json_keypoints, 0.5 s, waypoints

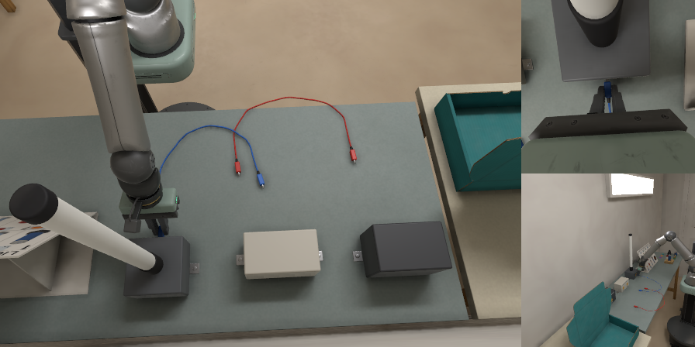R 83 -559 49, 0 -33 -94, -100 0 0, 12. Base. Camera 306 -764 857, 1 38 -93, 100 -5 0
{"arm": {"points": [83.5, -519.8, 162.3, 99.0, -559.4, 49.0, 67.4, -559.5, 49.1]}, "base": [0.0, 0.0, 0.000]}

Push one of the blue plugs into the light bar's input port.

{"arm": {"points": [83.8, -534.5, 160.9, 93.6, -575.4, 48.0, 73.5, -575.5, 48.1]}}
